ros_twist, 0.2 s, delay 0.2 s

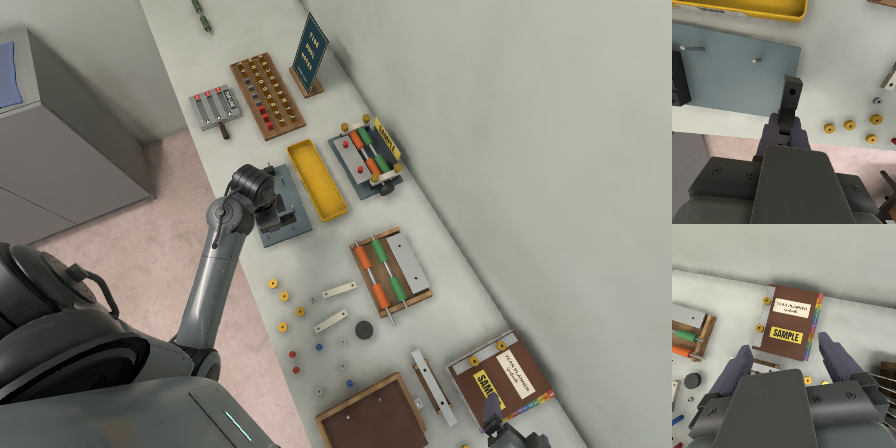R 330 -300 202, 57 0 -82, 0 -100 0, 94. L 321 364 117, 0 0 -100, -46 -89 0, 17. Base. Head 42 69. Camera 202 37 902, 27 24 -93, 66 -75 0

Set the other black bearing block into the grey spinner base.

right_twist: {linear: {x: 0.000, y: 0.000, z: 0.000}, angular: {x: 0.00, y: 0.00, z: 0.00}}
right_gripper: {position: 0.094}
left_twist: {linear: {x: -0.002, y: 0.003, z: -0.002}, angular: {x: 0.00, y: 0.00, z: 0.00}}
left_gripper: {position: 0.000}
cmd_vel: {linear: {x: 0.000, y: 0.000}, angular: {z: 0.00}}
head: {pan: 0.00, tilt: 0.00}
